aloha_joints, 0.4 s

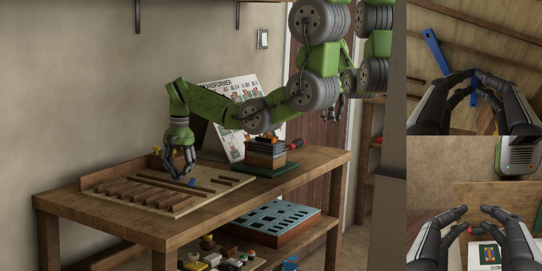R joints 51 -23 85 51 60 -148 -81, 332 -504 135, 0 0 -100, 0 100 0, 22, tips 18 -19 147, 18 19 147, -18 19 147, -18 -19 146. L joints -6 2 47 53 45 -127 -111, 542 148 27, 0 1 -100, 95 31 0, 1, tips 19 8 145, 18 -9 145, -18 -10 145, -18 10 145. Torso joints 769. Base. Camera -513 1476 536, 57 -79 -22, -81 -59 2
[-0.109, 0.035, 0.818, 0.918, 0.778, -2.212, -1.939, 0.01, 0.019, 0.008, 0.145, 0.018, -0.009, 0.145, -0.018, -0.010, 0.145, -0.018, 0.010, 0.145, 0.883, -0.401, 1.481, 0.885, 1.043, -2.576, -1.408, 0.18, 0.018, -0.019, 0.147, 0.018, 0.019, 0.147, -0.018, 0.019, 0.147, -0.018, -0.019, 0.146, 0.769, 0.000, 0.000, 0.000]

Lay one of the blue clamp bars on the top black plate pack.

[-0.120, -0.014, 0.968, 0.905, 0.880, -2.356, -1.792, 0.00, 0.019, -0.001, 0.141, 0.018, 0.008, 0.137, -0.018, 0.007, 0.137, -0.018, -0.006, 0.138, 0.885, -0.403, 1.482, 0.887, 1.045, -2.577, -1.409, 0.18, 0.018, -0.020, 0.146, 0.018, 0.020, 0.147, -0.018, 0.019, 0.147, -0.018, -0.019, 0.147, 0.769, 0.000, 0.000, 0.000]
